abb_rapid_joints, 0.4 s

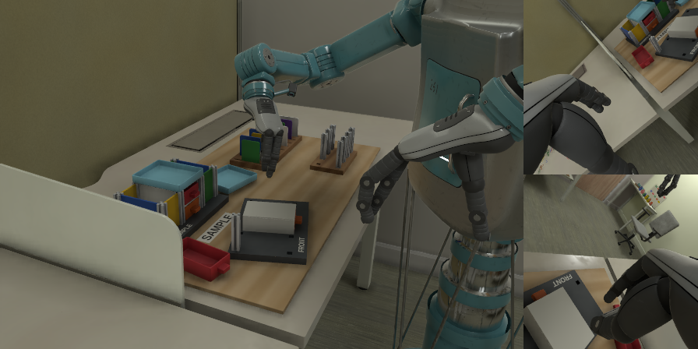R joints 56 36 -54 102 87 -69 -48, 447 -75 901, 6 12 -99, -10 99 11, 13, tips 15 27 124, 15 66 125, 7 44 74. L joints 52 119 -52 139 106 -36 -8, 329 362 1022, 0 0 -100, -87 50 0, 96, tips 15 12 123, 21 -106 124, 4 -106 125. Torso joints 296. Base. Camera 561 808 1278, -11 -91 -40, -99 11 2
T_ROB_R: MoveAbsJ [55.7,36.1,-53.9,101.9,87.0,-69.3,-47.8], vmax, fine, tool0;
T_ROB_R: g_MoveTo 12.8;
T_ROB_R: Set_thumb [15.4,27.3,124.4];
T_ROB_R: Set_index [15.0,66.2,125.3];
T_ROB_R: Set_middle [6.5,43.9,74.0];
T_ROB_L: MoveAbsJ [51.9,118.8,-52.2,138.7,105.7,-35.6,-7.9], vmax, fine, tool0;
T_ROB_L: g_MoveTo 96.0;
T_ROB_L: Set_thumb [15.2,12.0,123.1];
T_ROB_L: Set_index [21.2,-105.7,124.2];
T_ROB_L: Set_middle [4.1,-106.2,125.3];
Set_torso [296.2];
Set_base [0.0,0.0,0.0];

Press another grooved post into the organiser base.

T_ROB_R: MoveAbsJ [50.1,49.7,-49.5,110.8,99.7,-76.4,-68.3], vmax, fine, tool0;
T_ROB_R: g_MoveTo 12.7;
T_ROB_R: Set_thumb [15.4,26.8,124.2];
T_ROB_R: Set_index [14.8,65.9,125.3];
T_ROB_R: Set_middle [6.5,44.0,73.9];
T_ROB_L: MoveAbsJ [51.8,118.7,-52.2,138.7,105.6,-35.6,-7.8], vmax, fine, tool0;
Set_base [-0.2,-0.2,0.0];
